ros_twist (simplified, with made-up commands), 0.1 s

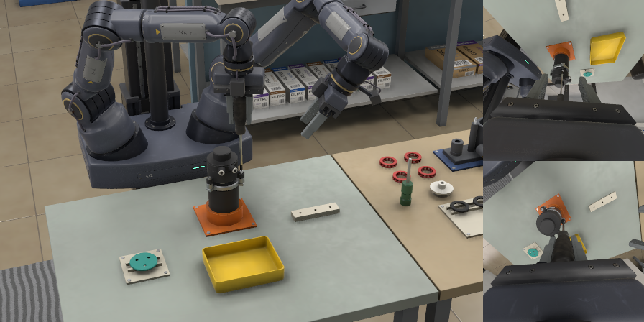R 432 106 288, 0 0 -100, 41 91 0, 29. L 485 251 269, -20 -54 -82, 94 -34 0, 61. Base. Camera 1968 -352 1146, -82 24 -52, 30 95 -2

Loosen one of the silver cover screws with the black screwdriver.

right_twist: {linear: {x: -0.007, y: -0.001, z: -0.005}, angular: {x: -0.04, y: 0.01, z: 1.65}}
right_gripper: {position: 0.019}
left_twist: {linear: {x: 0.000, y: 0.000, z: 0.000}, angular: {x: 0.00, y: 0.00, z: 0.00}}
left_gripper: {position: 0.061}
cmd_vel: {linear: {x: 0.000, y: 0.000}, angular: {z: 0.00}}
